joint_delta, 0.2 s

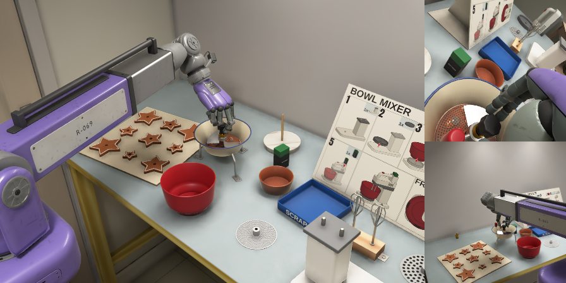R joints -14 89 144 -35 -97 101, 675 41 988, 0 1 -100, 1 -100 -1, 31, tips 14 24 121, 24 70 123, 6 70 123, -8 32 78, -18 33 70. Torso joints 698. Base. Camera -107 -759 1683, 57 61 -56, 71 -71 -5

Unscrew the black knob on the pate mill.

R512500549548363700499t500500500i500500500m500500500r500500499l500500501 B500500500
